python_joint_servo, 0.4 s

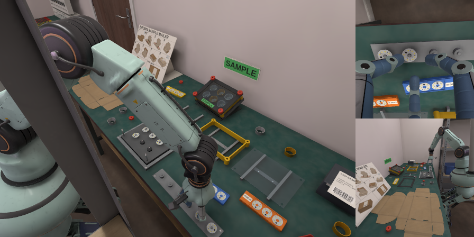R joints 41 37 95 10 41 -119, 379 -353 65, 0 0 -100, 33 95 0, 39, tips 0 -28 146, 23 14 147, -24 13 146. Torso joints 227. Base. Camera 204 -607 694, 32 69 -65, 89 -46 -4
arm.servo_j([0.714, 0.639, 1.658, 0.171, 0.721, -2.075])
arm.gripper.move(0.039)
arm.move_thumb(0.000, -0.028, 0.146)
arm.move_index(0.023, 0.014, 0.147)
arm.move_middle(-0.024, 0.013, 0.146)
torso.move(0.227)
base.move(0.000, 0.000, 0.000)

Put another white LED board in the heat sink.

arm.servo_j([0.725, 0.675, 1.622, 0.166, 0.715, -2.065])
arm.move_index(0.024, 0.014, 0.147)
arm.move_middle(-0.025, 0.014, 0.146)
